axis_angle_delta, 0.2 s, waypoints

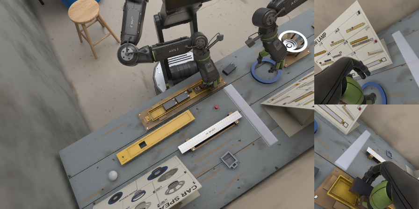R 426 -24 70, 1 0 -100, 97 26 1, 29, tips 15 25 124, 24 69 125, 6 69 125, -10 43 56, -22 42 51. L 467 205 155, 0 1 -100, -86 -51 -1, 42, tips 15 -18 124, 24 -75 126, 6 -75 125, -10 -40 66, -21 -39 59. Base. Camera 828 -319 951, -38 2 -93, 26 96 -8

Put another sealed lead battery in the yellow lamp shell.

right position: -0.3 0.5 0.0; rotation: 0.02 0.05 1.00 0.8; gripper: 1.5; thumb: 0.3 2.6 -0.8; index: -0.2 -1.3 -0.4; middle: -0.1 -1.3 -0.5; ring: 0.0 -0.1 0.0; little: 0.1 -0.1 0.1
left position: 0.1 0.0 -0.1; gripper: 4.3; thumb: 0.0 0.0 0.0; index: 0.0 0.0 0.0; middle: 0.0 0.0 0.0; ring: 0.0 0.0 0.0; little: 0.0 0.0 0.0
base: -0.1 0.1 0.0
